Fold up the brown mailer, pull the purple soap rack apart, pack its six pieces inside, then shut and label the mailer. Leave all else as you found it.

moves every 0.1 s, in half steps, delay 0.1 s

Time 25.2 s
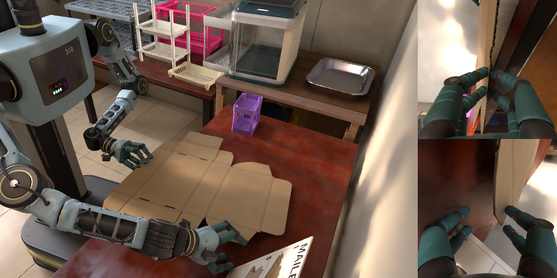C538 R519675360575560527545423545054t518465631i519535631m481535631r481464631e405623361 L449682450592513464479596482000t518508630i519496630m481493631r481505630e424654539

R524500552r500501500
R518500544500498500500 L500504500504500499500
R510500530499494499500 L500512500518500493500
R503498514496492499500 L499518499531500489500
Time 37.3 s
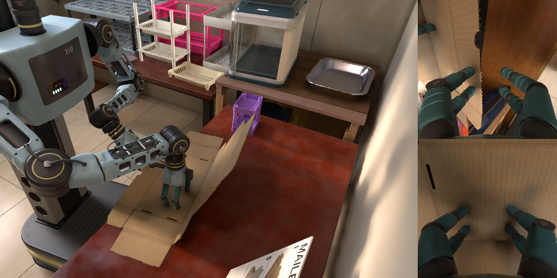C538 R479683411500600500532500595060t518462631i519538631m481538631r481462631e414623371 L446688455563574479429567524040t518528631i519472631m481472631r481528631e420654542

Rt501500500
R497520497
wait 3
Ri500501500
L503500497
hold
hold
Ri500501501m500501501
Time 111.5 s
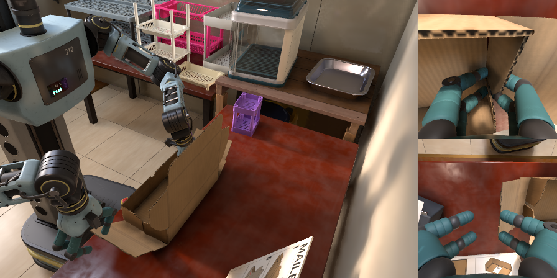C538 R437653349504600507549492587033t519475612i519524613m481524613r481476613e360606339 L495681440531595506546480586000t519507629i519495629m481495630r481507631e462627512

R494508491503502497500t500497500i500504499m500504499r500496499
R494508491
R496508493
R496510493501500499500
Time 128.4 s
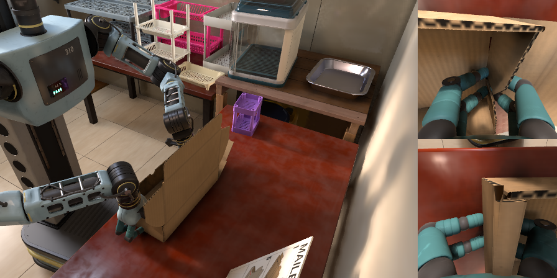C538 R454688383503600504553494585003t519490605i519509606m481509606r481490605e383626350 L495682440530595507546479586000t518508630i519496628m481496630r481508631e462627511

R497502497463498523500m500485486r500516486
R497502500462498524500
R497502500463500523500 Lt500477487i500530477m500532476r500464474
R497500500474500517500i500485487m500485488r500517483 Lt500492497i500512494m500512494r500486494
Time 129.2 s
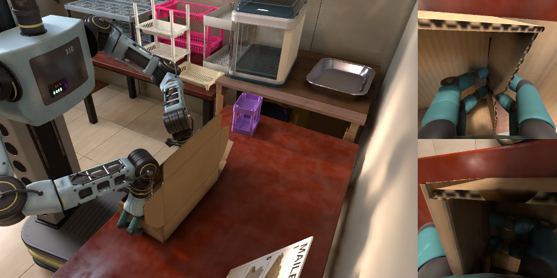C538 R453688382487597479551524582004t519489607i519509604m481508604r481489607e394628356 L495682440530595507546479586002t518511630i519493628m481492630r481512632e462627511

R499500501 L479438499
Rm500487491r500518480 L475412503i500500501m500499500
L476402513i500501500
L489394537
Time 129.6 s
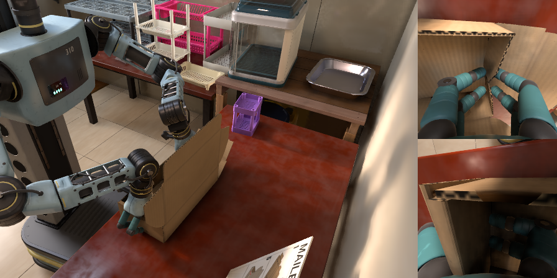C538 R453688382487597479551524582004t519489607i519509604m481508604r481489607e394628356 L492672440530595507546479586007t518514630i519491629m481490630r481514631e463625512

L501392561t500506501i500493501m500491500r500508500e522454551
Rt500511489i500486490m500487492r500518478 L515394581500500506500i500491501m500490500e528428571
L528404591499500513500t500506501i500491502e527412584
L548424599494502525500i500494502m500495501e514424588
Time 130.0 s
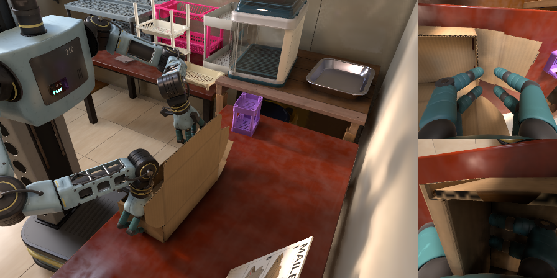C538 R453688382488597479551524582004t519489607i519509604m481508604r481489607e394628356 L493653452528596506547481586020t518519630i519484630m481482630r481520631e468614523

L565444602490504535500i500496502r500501500
Ri500487491m500488493r500518477 L577458606487506544500i500497501
L576466602486506545500i500498500m500499500
L554476571490504532500
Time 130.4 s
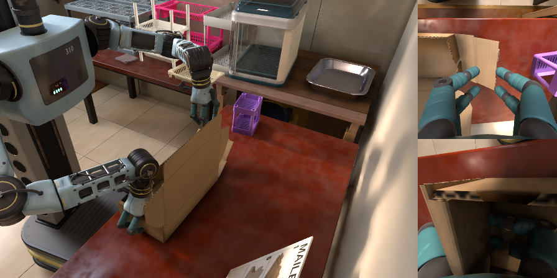C538 R453688382488597479551524582004t519489607i519509604m481508604r481489607e394628356 L503645467510600500551495586025t518521631i519480631m481479631r481521631e468608534

L527486538494502517500
hold
hold
Ri500487492m500488494r500518475
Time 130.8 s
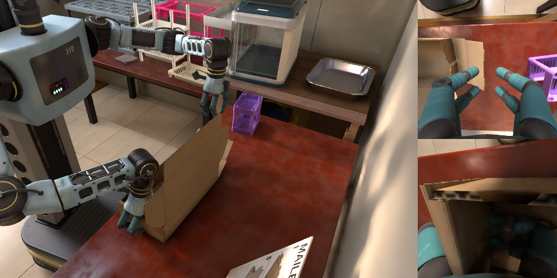C538 R453688382488597479551524582004t519489607i519509604m481508605r481489607e394628356 L508643473498600496552504585025t518521631i519479631m481479631r481521631e467606537

hold
hold
hold
R496500499
hold
Rt500511488i500487493m500489495r500518474
R499500499
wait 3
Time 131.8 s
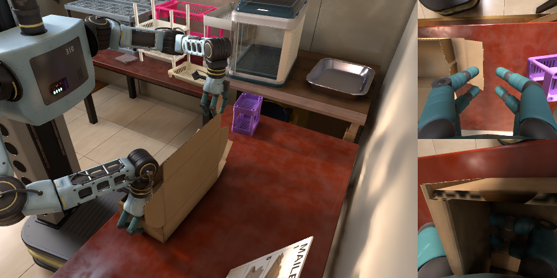C538 R453688382488597479551524583004t519489606i519509605m481508605r481490607e394628356 L508643473499600497552504585025t518521631i519479631m481479631r481521631e467606537

Ri500487494m500489496r500518473 Lt500503502i500498501m500498501r500502501
Lt500513504i500487503m500487503r500513503
Lt500528503i500471503m500471503r500529503
Lt501536500i500462500m500462500r500538500
Rt500511487i500488494r500518471 Lt501531497i500467497m500467497r500533497
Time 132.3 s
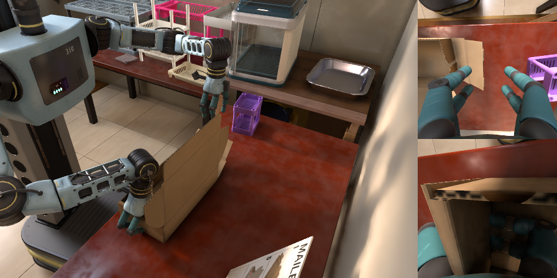C538 R453688382488597479551524583004t519489606i519509605m481508605r481490607e394627356 L508643473499600497552504585077t518548635i519454635m481454635r481546635e467606537

Lt500518496
hold
Ri500488495m500490497
hold
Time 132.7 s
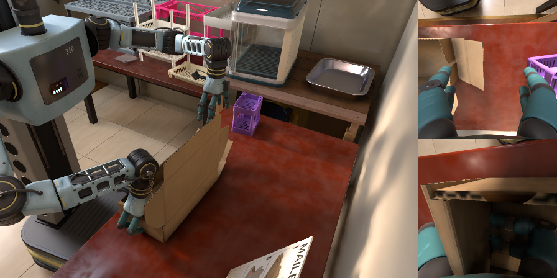C538 R453688382488597479551524583004t519489606i519509605m481508605r481490607e394627356 L508643473499600497552504585112t518566631i519435631m481435631r481565632e467606537

L499502501t500488500i500511499m500511499r500489499
L501508504i500511500m500512500
L504512507499500501500t500489500i500511500m500511500r500490500
Ri500488496m500490498r500517470 L504514510t500489500i500511500m500511500r500490500
L504514510496500501500t500489497i500511500m500511500r500489500
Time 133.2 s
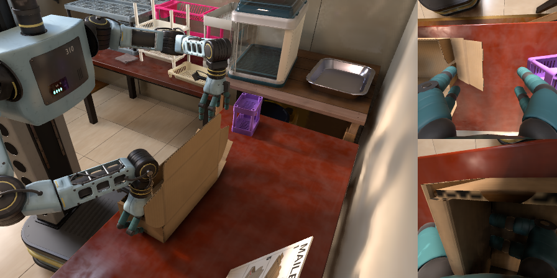C538 R453688382488597479551524583004t519489606i519509605m481508605r481490607e394627356 L508644474498600497552504585092t518554631i519445631m481445632r481555631e467606537

L504516510t500489491i500511495m500510495r500489497
L504516510496498501500t500484483i500511488m500510488r500490490
L504516510t500485484i500516482m500516482r500485484
L504514510t501495494i500514485m500514485r500485484
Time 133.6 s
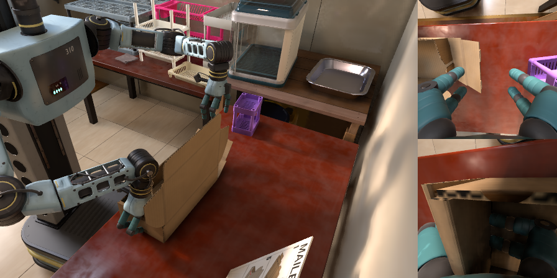C538 R453688382488597479551524583004t519489606i519509605m481508605r481490606e394627356 L509647475497600495552506585062t518537622i519459627m481458627r481542628e466608539

Rt500512487m500490499r500517469 L503514508499500501500t500497496i500505494m500505494r500495493
L503516508i500503496m500504496r500496495
L503516508497500503500t500497498i500502499m500503499r500499500
L504516510t500493497i500511495m500511495r500490496
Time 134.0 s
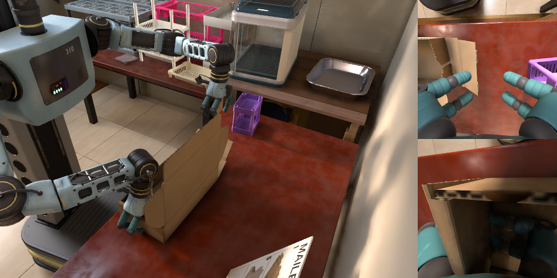C538 R453688382488597479551524583004t519489606i519509605m481508605r481490606e394627356 L510650477496600494552507585042t518529613i519470614m481470614r481531615e466609540

L504514510496500501500t500498499i500503499m500503499r500497499
Rt500512486i500489497m500491500 L506514509t500495497i500508496m500507496r500491495
L506514509497500500500t500504501i500496500m500496500r500503499
L504514510499500501500i500495501m500495501
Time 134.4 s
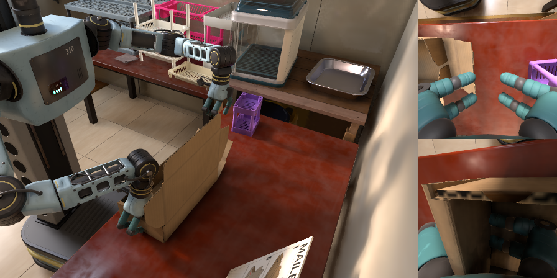C538 R453688382488597479551524583004t519489606i519509605m481508605r481490606e394627356 L511653478495600492552510585029t519523610i519478611m481478611r481523612e465610541

L504516510499500501500t500504502
L504514510497500503500
L504514510
L504514510496500501500
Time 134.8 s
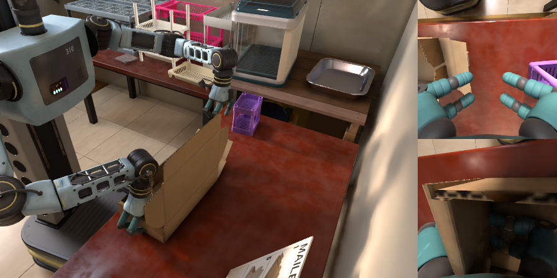C538 R453688382488597479551524583004t519489606i519509605m481508605r481490606e394627356 L512655480494599491552511585039t519528612i519473612m481473612r481527612e464610541

L503516508
L503516508497500500500
L503514508
Ri500489498m500492501 L503524506499498501500
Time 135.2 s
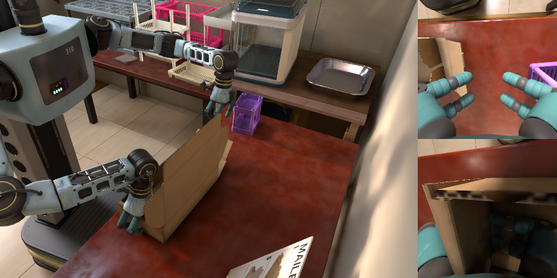C538 R453688382488597479551524583004t519489606i519509605m481508605r481490606e394627356 L513658481493599489551513585039t519528612i519472612m481472612r481528612e464611542

L499542501
L497558497
L494568494
L486556480493500501500t500503502i500497502m500497502r500503502
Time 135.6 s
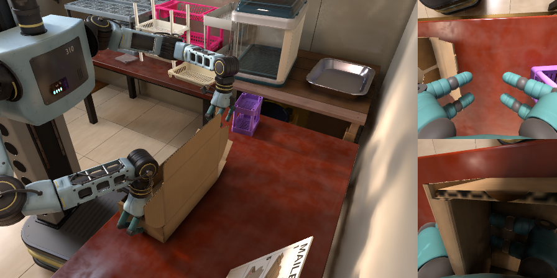C538 R453688382488597479551524583004t519489606i519509605m481508605r481490606e394627356 L513664482492599488551514585039t519528612i519472612m481472612r481528612e463614542

L470534456483500508500
L461508435470500515500t500509507i500491507m500491507r500510507
L455490426465500521500i500491507m500492506e499514490
Rt500512485i500490499m500493502 L454488425460502523500t500507506i500483511m500488509r500508507
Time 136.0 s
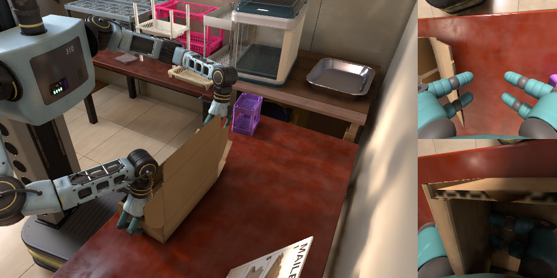C538 R453688382488597479551524582004t519489606i519509605m481508605r481490607e394627355 L510670477489597481550523584041t518532616i519475612m481472614r481531615e462617541

L455492426462502524500i500478512m500484509
L465490439460500523500i500480508m500490505
L470484456459500524500i500488504m500498501r500500501
L473492462456500524500m500501499
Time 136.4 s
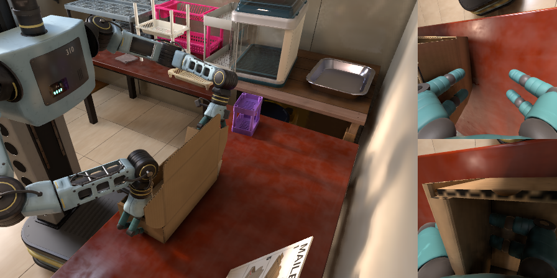C538 R453689382488597480551524583004t519489606i519509606m481508606r481489607e394628356 L503668464475588459545548575066t518539621i519457623m481460623r481539622e461620540

L475500463457500525500i500498500
L472502455463500523500i500505498m500501499
L465502442472500517500i500507497m500501499
L455506429t500498500i500507501m500503500r500497500
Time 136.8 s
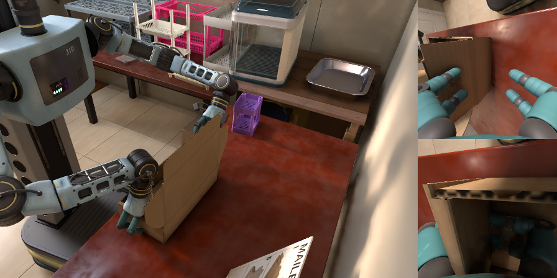C538 R453688382488597479551524583004t519489606i519509606m481508606r481489607e394628356 L499667457463571440537570561069t518539622i519454625m481461622r481539622e459625539

L451512422500498500500t500494499i500511501m500508499r500492499
L455516429516498490500t500489497i500518499m500516497r500483496
L465522445528500483500t500483494i500528493m500525491r500475491
L477524463537500477500t500485494i500524492m500522490r500478490
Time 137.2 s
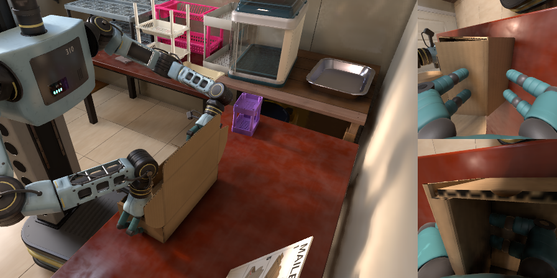C538 R453688382488597479551524583004t519489606i519509606m481508606r481489607e394628356 L492668445462568437535573558049t518533620i519468624m481468621r481531621e458629534

L486524480541500473500t500485491i500525485m500521486r500479486
Ri500491499 L489524486543500472500t500511500i500486495m500483501r500514500e521476470
L489526489541502473500t500517502i500478497r500518502e521476465
L492526491535502479500t500519503i500474499m500477506r500522503
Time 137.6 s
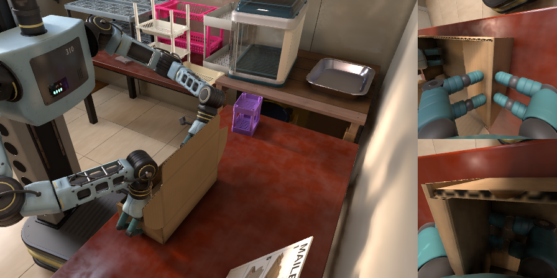C538 R453689381488597479551524583004t519489606i519508606m481508606r481489607e393628355 L489672441473585454543553573017t519520613i519486615m481489611r481518613e461626530

L499516499523500486500t500508501i500482498m500488502r500515501
Lt500501500i500496500m500493501r500504500
Lt500499500i500497501r500501500
Lt500499499m500496500r500499499
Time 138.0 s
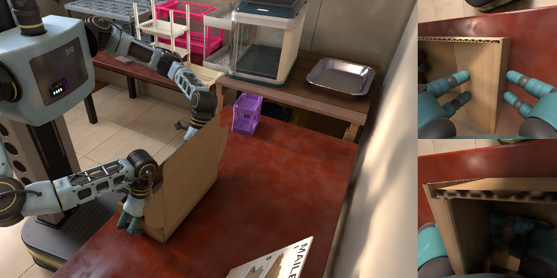C538 R453688382488597479551524583004t519489606i519509606m481508606r481489607e394628356 L489676441481593468548537580049t519534617i519468615m481467616r481534617e463624526

Li500496501m500497500
Rt500512484i500491500m500492501 L499502501501500499500t500497498i500499500m500498500r500498499
R499500501 L497510500513500493500t500496499i500506498m500506498r500494499
L499520499526500486500i500507498m500507498
L499532499534500480500t500497499i500507497m500507497r500494498
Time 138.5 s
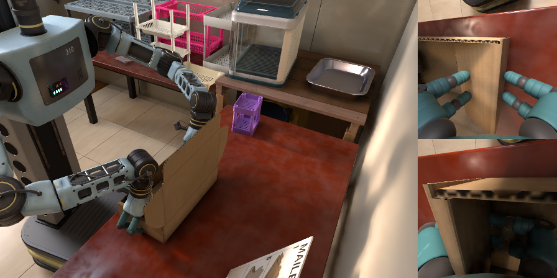C538 R453688382488597479551524583004t519489606i519509606m481508606r481489607e394628356 L489677441483594472548533581044t519530615i519469615m481469616r481530615e463624526

L500542503535500479500i500505498m500505498
L504544510526500483500
L508542517514500492500m500501500
L511526520494500503500t500498499i500503499m500503499r500497498
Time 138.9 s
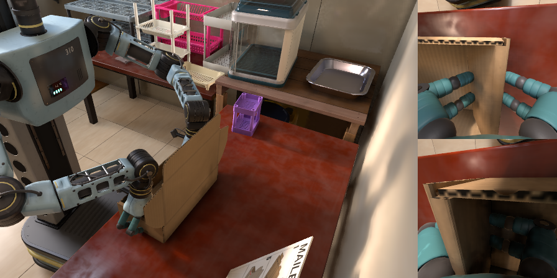C538 R453689382488597480551524583004t519489606i519509606m481508606r481489607e394628356 L490683442493599489551513585037t519528614i519474613m481474613r481526614e464623519

L510512521479500513500t500498498i500503498
L507502516479500513500t500498498i500503498m500503498r500498498
Lt500497498i500504498m500504497r500497498
Lt500497498i500506497m500506496r500496497
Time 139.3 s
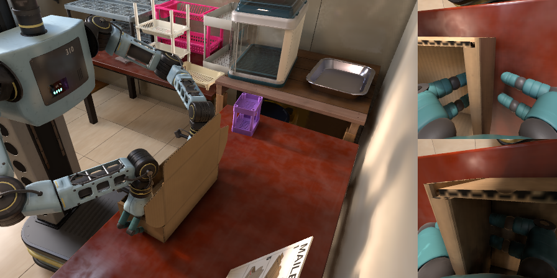C538 R453688382488597480551524583004t519489606i519509606m481508606r481489607e394628356 L491686444488597481550523584035t519525612i519475612m481474613r481523612e463625523

Lt500496497i500507495m500507495r500495496
R499498501500500500500 L499498501500500500500t500497497i500508494m500508495r500496496
Lt500495496i500510493m500510493r500494495
Lt500494496i500512493m500511493r500493496
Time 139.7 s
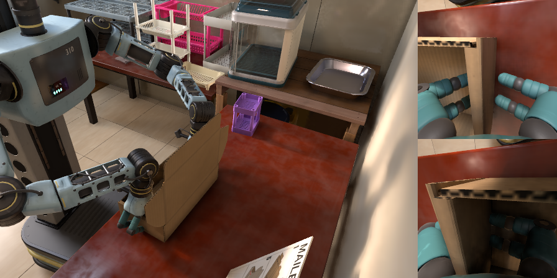C538 R454688383488597480551523583004t519489606i519509606m481508606r481490606e394628356 L491686444487597480550523583027t519521609i519478609m481478610r481519608e463625523

Lt500494497i500511494m500510494r500494497
Lm500510494r500494497
Li500510494r500493497
Lt500497498i500511494m500510494r500493496
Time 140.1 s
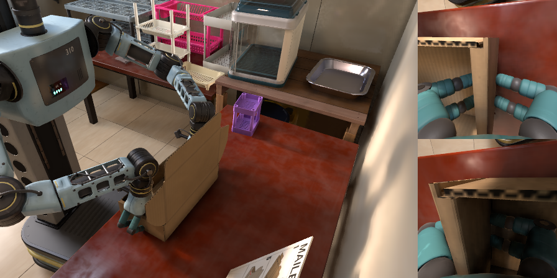C538 R454688383488597481551522583004t519489606i519509606m481509606r481490606e394628356 L490686444487597481550523584020t519517607i519481608m481481608r481516606e463625523

Lt500496498r500492496
Li500512493m500511493r500492495
Lt500496497r500491495
R497502494496500501500 Lt500496497i500512492m500512492r500491494
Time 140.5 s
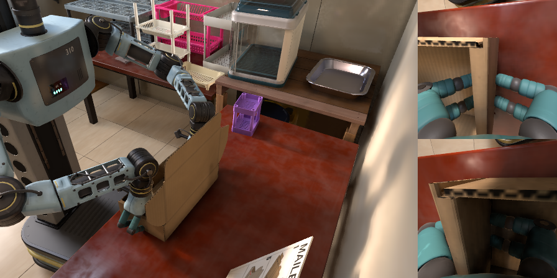C538 R454688383488597481551522583004t519489606i519509606m481509606r481490606e394628356 L490686444487597481550523584018t519516607i519482608m481482608r481516606e463625523

R494506491493502504500 L504492507497500500500t500495497i500511492r500491494
R493508490491502506500 L504490507496500499500r500491494
R494506491491502506500 Lt500496497i500510494r500491494
Rm500490500 L504492507t500497497i500509494m500509494
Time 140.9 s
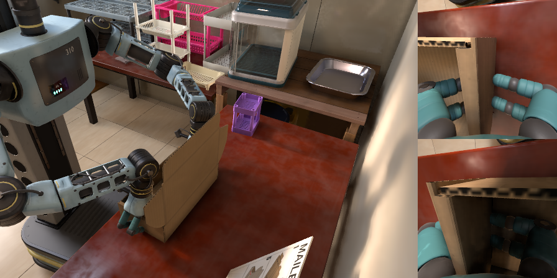C538 R453689382487597479551524583004t519489606i519510606m481509606r481490606e394628356 L491686444488597480550524583011t519513606i519486606m481486606r481512605e463625523

Lt500497497i500509494
R494504494 Li500509493m500508493
Lt500492495i500513491m500513491r500490495
Li500514491
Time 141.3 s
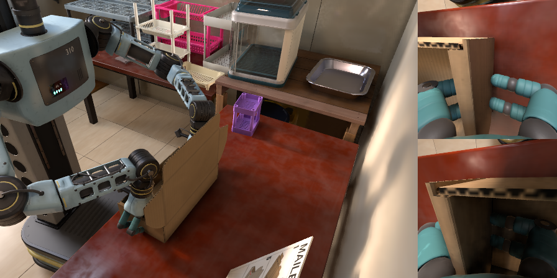C538 R453689382487597479551525583004t519489605i519510607m481509607r481490606e394628356 L491686444488597480550524583007t519511606i519489605m481489605r481509603e463625524

Lm500513491r500489494
Li500515488m500514488r500488492
Lt500494496i500515487r500488491
Li500516486m500515487r500487490
Li500516485m500515486r500487489
Lt500493495m500516485r500486488
Li500517484m500516484
Li500517483r500485487
Lm500517483
Rt500511486i500489498m500490498 Li500518482r500485486
Lt500492494i500518481m500518482r500484485
L501494504496502501500t500493495i500518482m500517483r500485486
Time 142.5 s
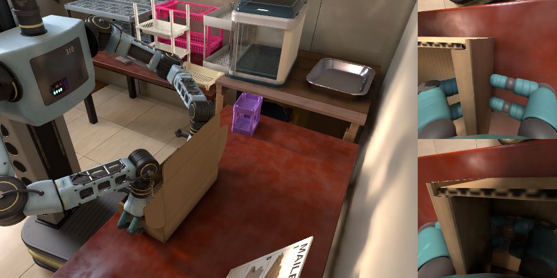C538 R453689382487597479551525583004t519489605i519510606m481509606r481490606e394628356 L491686444488597480550523584003t519509605i519490607m481489607r481509605e463625524

L503500503490502504500t500495497i500514486m500514487r500488490
L501508501483500508500t500498499i500511490m500510490r500491493
L501514504484500510500t500500501i500509492m500508492r500493495
L503520506t500501502i500508494m500507494r500495497
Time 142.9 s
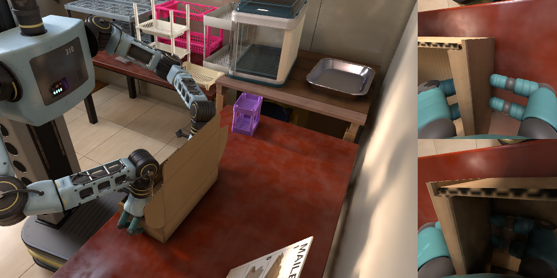C538 R453689382487597479551525582004t519489605i519510606m481509606r481490606e394628356 L491686444486596475549528582004t519509605i519489607m481489607r481509604e463625525

L503526506499502501500i500507494m500507494r500496498
L503530508t500500499i500506497m500505497r500498502
L503528508t500500499i500506497r500499503
L503522508501500501500i500505497r500500503
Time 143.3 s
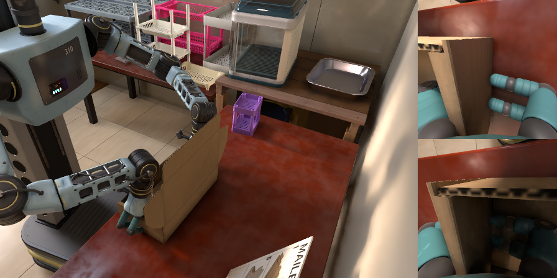C538 R453689382487597479551525582004t519490605i519510606m481509606r481490606e395628356 L491688444485595474549530582006t519510605i519488607m481488607r481509603e462627525

L503520508501500501500m500505498
Lt500501501m500504498
Li500505498
hold
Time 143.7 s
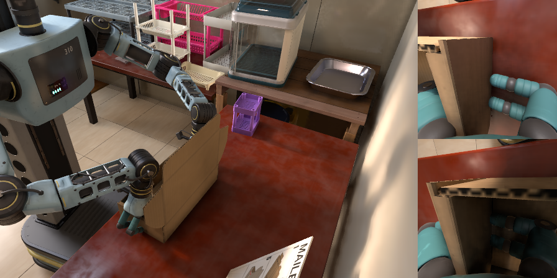C538 R453689382487597479551525582004t519490605i519510606m481509606r481490606e395628356 L491688444486596475550529582007t519511606i519488607m481488607r481509604e462627524

Lr500500501
hold
L501514507t500497498i500509494m500508495r500496498
R499502496497500500500 L501508507501500501500t500492494i500515487m500515488r500489492
R497500497 L501500507503500500500t500490492i500519482m500519483r500485488
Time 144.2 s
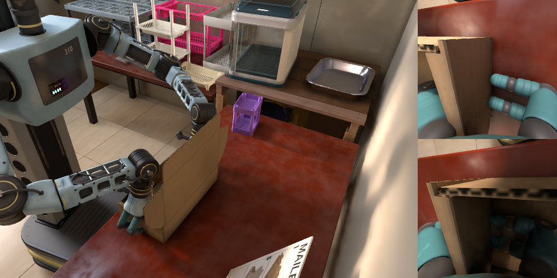C538 R453689382487597479551525582004t519490605i519510606m481509606r481490606e395628356 L491688444486596475550529582005t519510606i519488607m481488607r481509604e462627524

R499498499500498500500 L501492507504500499500
R500494497500498500500 L503486503
R506490489 L507478496
R513486476497498500500t500511488 L514476483m500517484r500485487
